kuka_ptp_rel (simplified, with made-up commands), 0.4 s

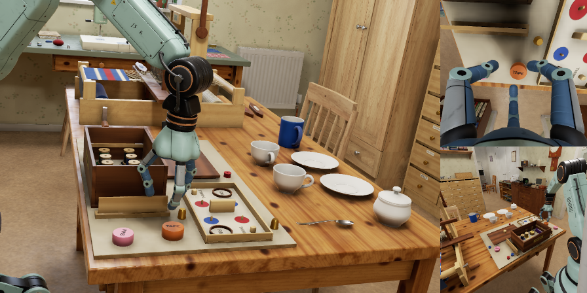R joints 44 19 99 10 58 -12, 336 -322 90, -6 6 -100, 79 -60 -8, 56, tips 0 -37 146, 30 18 147, -30 17 147. Torso joints 114. Base. Camera -51 -1200 524, 47 83 -31, 88 -45 12

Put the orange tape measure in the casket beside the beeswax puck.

PTP_REL {A1 1.53, A2 5.36, A3 -3.37, A4 0.77, A5 -1.23, A6 3.24}
GRIP(55.4)
SET_thumb({thumb_x 0.0, thumb_y 3.6, thumb_z 1.7})
SET_index({index_x 6.9, index_y 3.9, index_z 2.1})
SET_middle({middle_x -6.4, middle_y 4.2, middle_z 2.1})
